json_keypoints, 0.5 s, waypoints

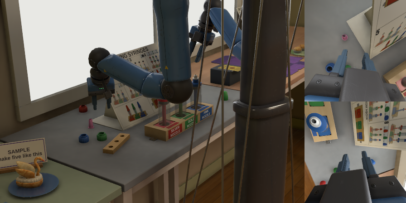R 467 -156 1078, 25 26 -93, 84 42 34, 34. L 427 288 972, 42 -16 -89, -34 -94 1, 40. Base. Camera -1122 954 1554, 82 -47 -33, -50 -86 -3
{"right": {"points": [436.8, -187.2, 1190.2, 443.9, -167.7, 1069.0, 489.2, -145.0, 1087.2]}, "left": {"points": [376.6, 307.0, 1079.0, 416.5, 259.5, 971.9, 436.8, 316.4, 971.3]}, "base": [0.0, 0.0, 0.000]}

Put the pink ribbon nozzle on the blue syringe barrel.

{"right": {"points": [437.9, -187.3, 1189.7, 444.8, -167.8, 1068.5, 490.1, -145.1, 1086.7]}, "left": {"points": [442.0, 330.3, 1017.1, 487.4, 280.6, 913.2, 509.2, 336.9, 913.4]}, "base": [-0.1, -0.1, 0.000]}
